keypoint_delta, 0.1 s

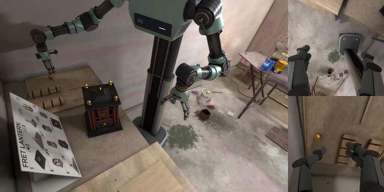R -576 681 942, 0 100 0, 70 0 -71, 49, tips 0 -34 145, 12 33 146, -12 32 146. L 228 613 591, 1 100 0, -82 0 57, 126, tips 0 75 145, 12 -74 147, -12 -74 147. Base. Camera 1669, 7 67 74, 99 -11 0

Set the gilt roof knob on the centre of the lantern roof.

R502499500503499498496500504t500500500i500500500m500500500 L502500501500500499500500499 B512467470
